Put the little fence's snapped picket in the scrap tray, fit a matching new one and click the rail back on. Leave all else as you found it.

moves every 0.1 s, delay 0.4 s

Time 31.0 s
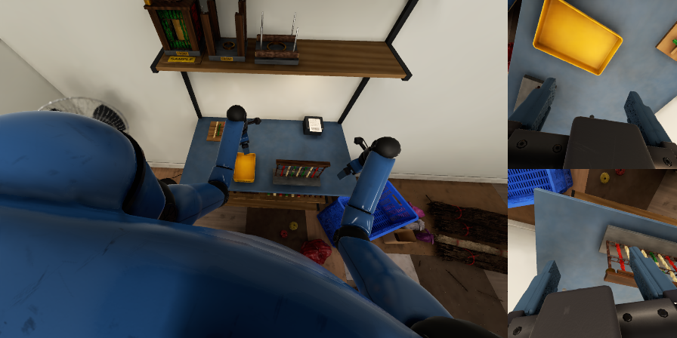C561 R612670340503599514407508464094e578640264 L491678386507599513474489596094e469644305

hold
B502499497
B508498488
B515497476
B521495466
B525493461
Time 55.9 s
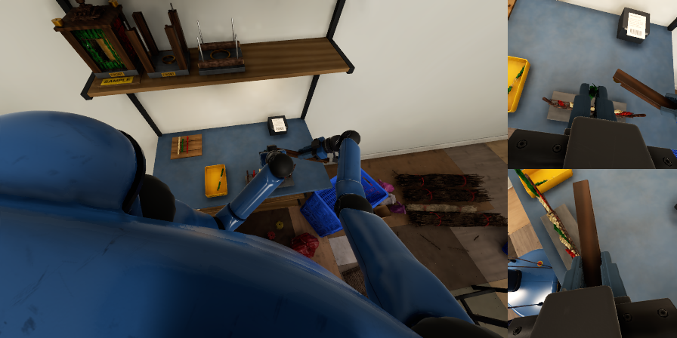C560 R561677370431571517524500597025e577625285 L519654357490571570599499515011e469652274

L500503499
L499509497
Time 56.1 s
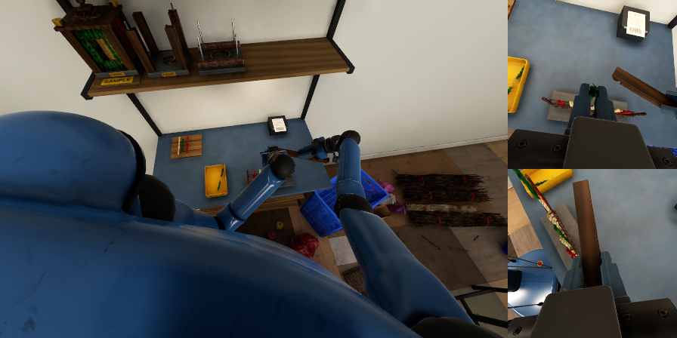C561 R561677370431571517524500597025e578625285 L520655357490571570599500515011e470652274

L498517498
L499524499
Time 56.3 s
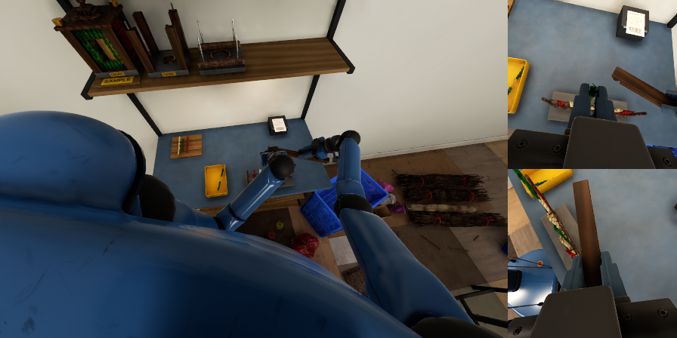C561 R561677370431571517524500597025e578625285 L520655357490571570599500514011e470652274

L499528499
L500528499
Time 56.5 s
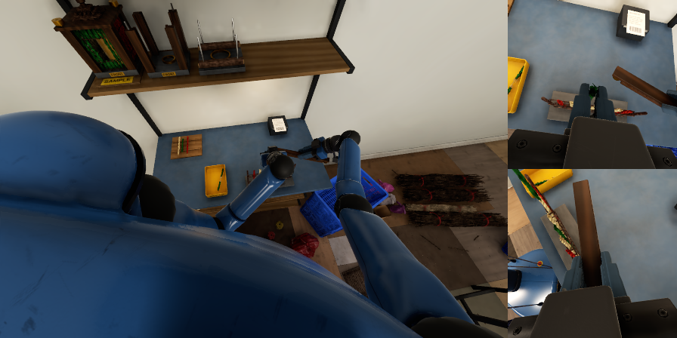C561 R561677370431571517524500597025e577625285 L520656357490571570599500514011e469652274

L500522500
L500515500
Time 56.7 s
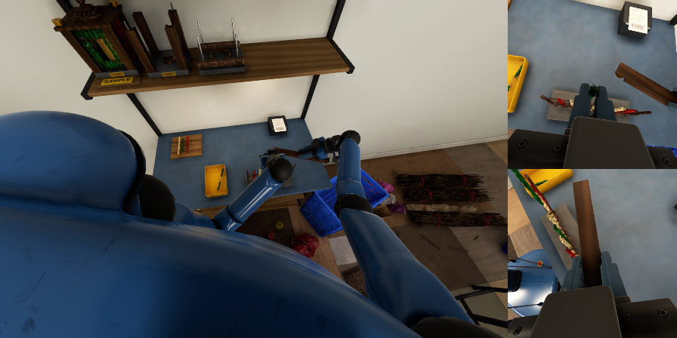C560 R561677370431571517524500597025e577625285 L519660357490571570599500514011e467652273

L500510500
L500508500
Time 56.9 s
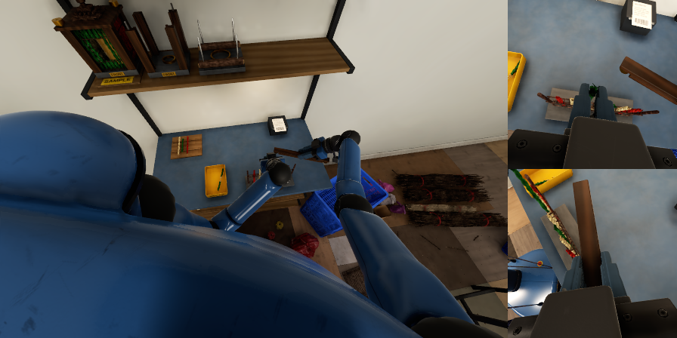C561 R561677370431571517524500597025e578625285 L519667356490571570599500514011e465652271

L500506499
hold
